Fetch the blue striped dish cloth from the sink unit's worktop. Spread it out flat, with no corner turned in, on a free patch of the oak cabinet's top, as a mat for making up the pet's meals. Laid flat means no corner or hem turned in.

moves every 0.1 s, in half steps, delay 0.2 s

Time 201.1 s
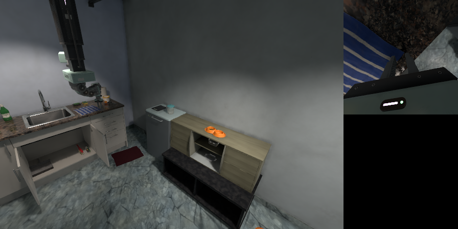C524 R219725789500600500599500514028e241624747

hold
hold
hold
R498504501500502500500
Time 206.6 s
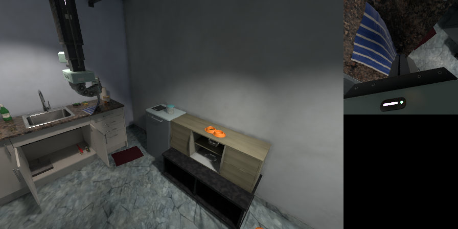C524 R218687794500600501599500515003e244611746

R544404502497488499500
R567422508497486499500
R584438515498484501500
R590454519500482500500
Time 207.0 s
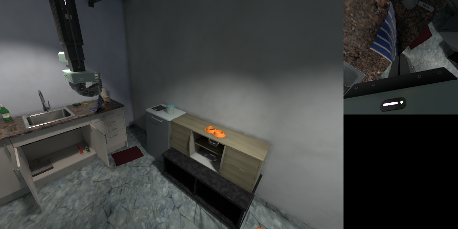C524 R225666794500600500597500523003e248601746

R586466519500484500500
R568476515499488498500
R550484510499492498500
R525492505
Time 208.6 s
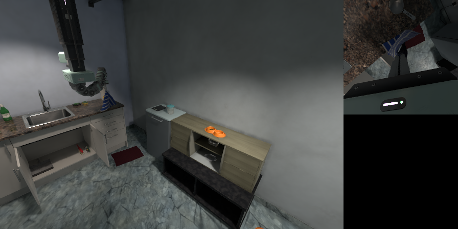C524 R248655799500600499593500537003e263589748

B474506479
B463508470
B453511462
B446513456
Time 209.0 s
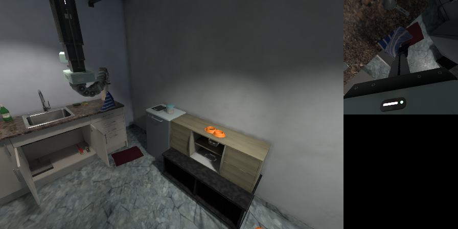C524 R260655794500600499595500533003e270589744

B441515452
B438516450
B438516449
B441515451
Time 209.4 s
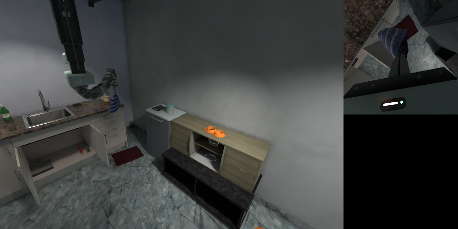C524 R302655769500600499598500518003e306589716

B446513455
B453511461
B462509468
B472507477
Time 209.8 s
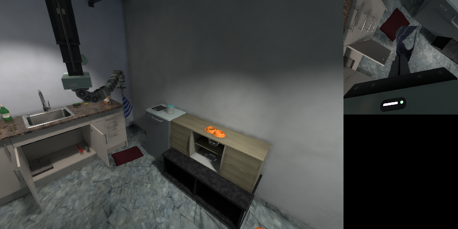C524 R335656742500600500600500504003e332589689

B484504487
B493500494
B491495489
B479488475
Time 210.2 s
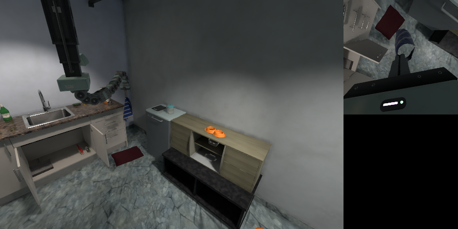C524 R346656731500600500600500499003e340589679

B466482460
B455478448
B448475440
B445474437
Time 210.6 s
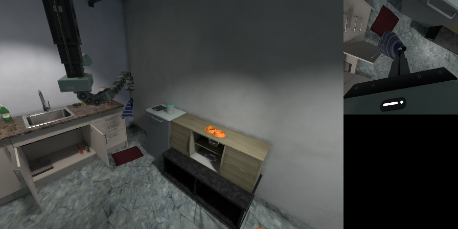C524 R376655717500600500599500488003e364589665

B446475438
B450477443
B458480452
B469484464
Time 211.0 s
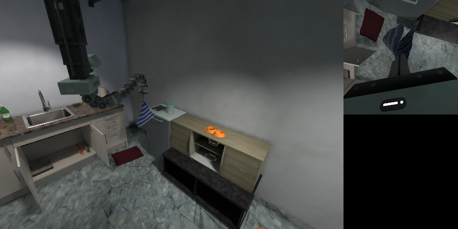C524 R423655682499600500595501470003e402589633

B482491478
R497500504499500498500 B494495490
B499491489
B497479477
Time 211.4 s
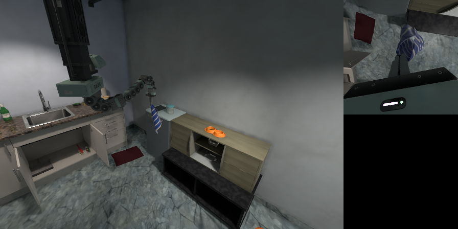C524 R440656666499600500593501463003e415589619

B492464462
B488452450
B486445441
B484442437
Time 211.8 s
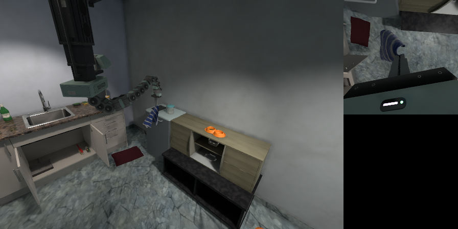C524 R468656653500600499589500454003e439589608

B484442437
B486445441
B489453449
B491463460
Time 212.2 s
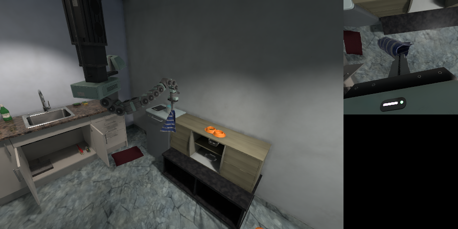C524 R515655619500600500578500438003e478589581

B494476474
B498489488
B502494494
B507488489
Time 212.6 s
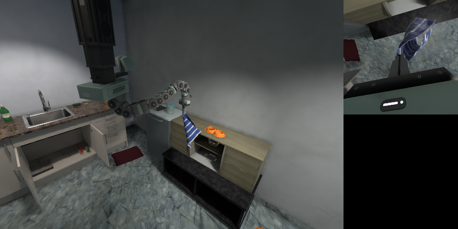C524 R535655601500600500573500431003e494589567

B513476479
B517464469
B521454462
B524447456
